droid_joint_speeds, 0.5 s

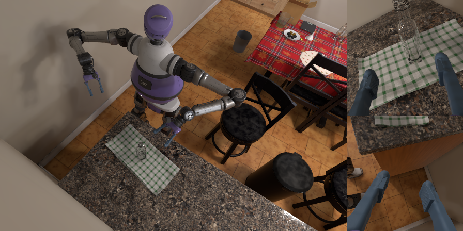R joints 75 61 -66 126 -91 68 3, 440 -167 186, 28 50 -82, 87 -50 0, 50. L joints 101 96 -109 135 50 -33 40, 461 342 168, 80 -28 -53, -34 -94 0, 90. Torso joints 293. Camera 927 593 1249, -50 -21 -84, -54 84 11

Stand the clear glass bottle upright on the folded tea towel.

[0.00, 0.00, 0.00, 0.00, 0.00, 0.00, 0.00, 0.50, 0.12, 0.21, 0.42, -0.01, 0.98, -0.61, -0.72, 0.10, 0.000]
